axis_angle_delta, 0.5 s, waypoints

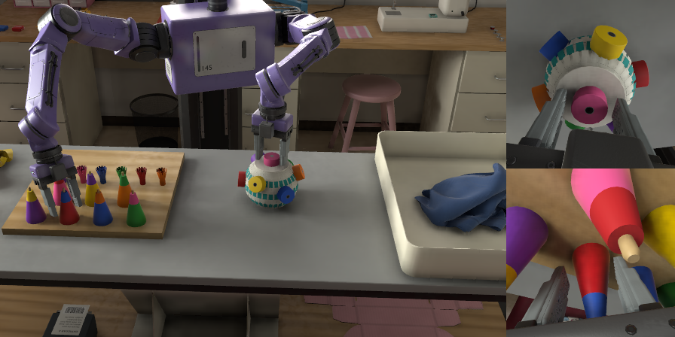R 559 -529 57, 32 13 -94, -40 92 0, 55. L 601 -2 136, 0 0 -100, -66 -75 0, 58. Base. Camera 1866 -440 940, -81 25 -53, 29 96 0

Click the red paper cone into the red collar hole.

right position: 0.1 0.1 -0.4; rotation: -0.03 -0.14 -0.99 0.5; gripper: 3.7
left position: 0.0 0.0 -0.3; rotation: 0.93 -0.35 -0.08 0.5; gripper: 2.8
base: 0.0 0.0 0.0
